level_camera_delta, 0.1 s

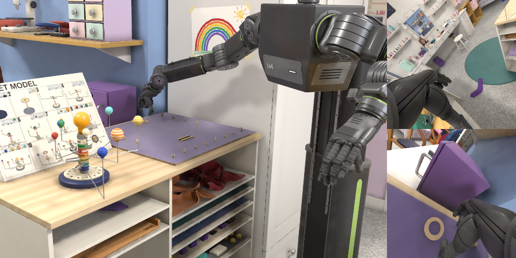R -202 477 1942, 0 100 0, -62 0 78, 35, tips 13 7 95, 13 73 97, 5 36 62, -9 34 55, -18 32 50. L 288 308 808, 0 100 0, 84 0 54, 81, tips 13 10 103, 18 -89 104, 3 -90 105, -11 -90 102, -24 -88 86. Base. Camera 525, 1 27 96, 100 -2 0

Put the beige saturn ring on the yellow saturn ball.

R495513496500504500496t499503499i500498499m500500500r500500500l500500500 L500500500500500500500 B500500500
